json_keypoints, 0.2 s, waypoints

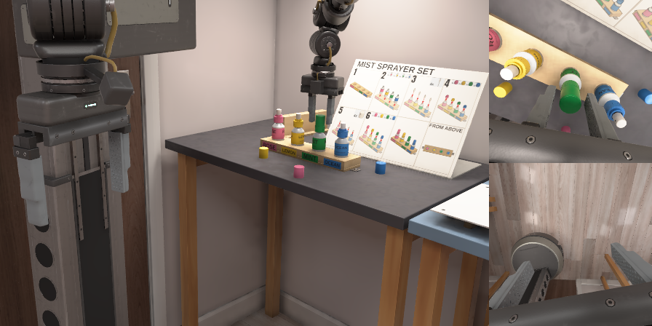R 431 -463 231, 0 0 -100, 0 -100 0, 110. L 297 538 122, 0 0 -100, 100 -4 0, 42. Base. Camera 880 -860 447, -49 82 -29, 86 51 1
{"right": {"points": [431.3, -463.1, 350.9, 431.4, -398.1, 230.9, 431.3, -528.1, 230.8]}, "left": {"points": [296.8, 538.2, 241.8, 328.0, 537.0, 121.8, 266.0, 539.4, 121.7]}, "base": [0.0, 0.0, 0.000]}

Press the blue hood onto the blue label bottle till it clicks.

{"right": {"points": [431.5, -462.7, 350.7, 431.6, -397.7, 230.7, 431.5, -527.7, 230.7]}, "left": {"points": [296.4, 538.4, 257.8, 327.6, 537.2, 137.9, 265.6, 539.7, 137.8]}, "base": [-0.2, 0.0, 0.000]}
